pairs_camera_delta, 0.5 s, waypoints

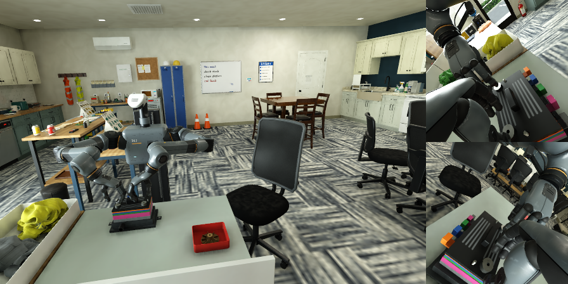R -466 267 1058, 2 96 29, 99 -6 14, 37, tips 17 20 123, 26 73 125, 6 74 125, -15 74 121. L -344 256 1073, 4 96 27, 96 -11 25, 37, tips 17 -20 124, 26 -74 125, 6 -73 125, -15 -74 121. Base. Camera 1491, -4 -96 -28

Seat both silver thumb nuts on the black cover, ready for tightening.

R: position x=+9 y=+0 z=+2 rotation rx=+0.0 ry=+0.1 rz=-0.1 thumb thumb_x=+0 thumb_y=+0 thumb_z=+0 index index_x=+0 index_y=+0 index_z=+0 middle middle_x=+0 middle_y=+0 middle_z=+0 ring ring_x=+0 ring_y=+0 ring_z=+0 | L: position x=+9 y=+3 z=-1 rotation rx=+0.3 ry=+7.7 rz=+2.2 grip=+1 thumb thumb_x=+0 thumb_y=+1 thumb_z=+0 index index_x=+0 index_y=+0 index_z=+0 middle middle_x=+0 middle_y=+0 middle_z=+0 ring ring_x=+0 ring_y=+0 ring_z=+0 | base forward=+0 left=+0 turn_left=+0.0
